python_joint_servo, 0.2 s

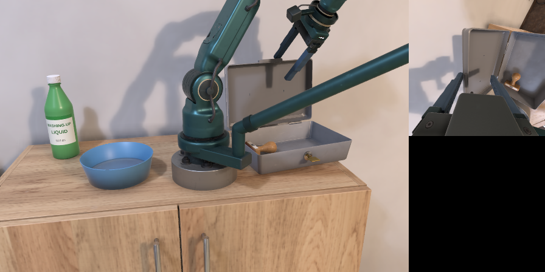R joints 33 24 67 37 100 1, 278 -55 214, 16 61 -78, -46 -65 -60, 64. Camera -577 -439 360, 75 57 -34, 60 -80 -3
arm.servo_j([0.578, 0.424, 1.177, 0.651, 1.742, 0.012])
arm.gripper.move(0.064)

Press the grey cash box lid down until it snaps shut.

arm.servo_j([0.689, 0.456, 1.121, 0.631, 1.837, -0.065])
